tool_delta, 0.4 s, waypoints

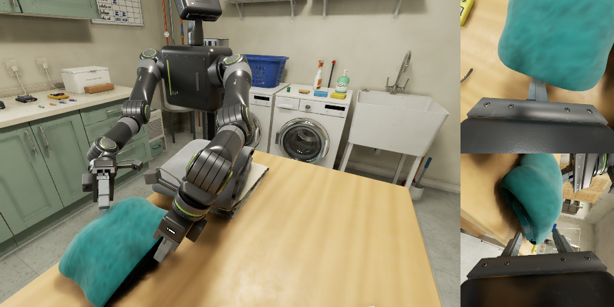R -283 364 394, 37 30 -88, 33 -93 -18, 63. L -132 394 311, -48 87 -13, 20 25 95, 0. Camera 427, 1 46 89, 100 -2 0

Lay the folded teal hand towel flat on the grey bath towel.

R489546485499502499497 L521487457500500500501
